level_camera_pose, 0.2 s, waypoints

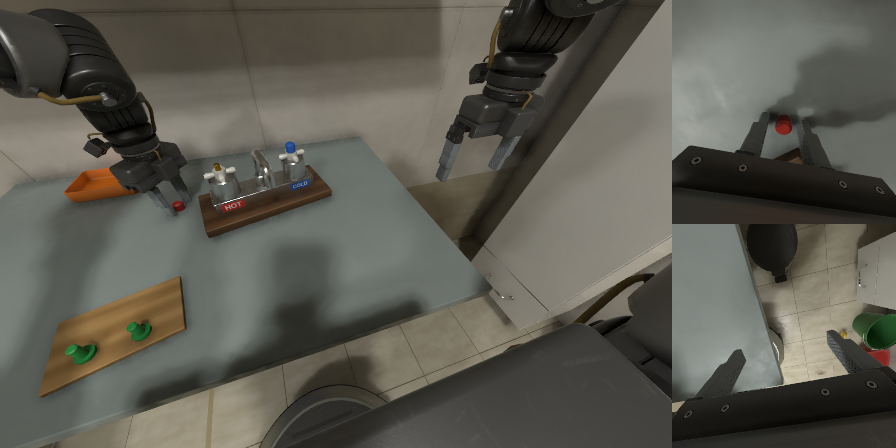R 250 224 367, 0 100 0, 95 0 31, 110. L -358 327 386, 1 100 0, 27 0 96, 40. Base. Head -18 45. Camera 342, 0 71 70, 100 0 0
R563556342500600500595500531110 L411582346501600500527500596040 B500500500 E500500

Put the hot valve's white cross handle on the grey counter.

L414576346501600500527500596040
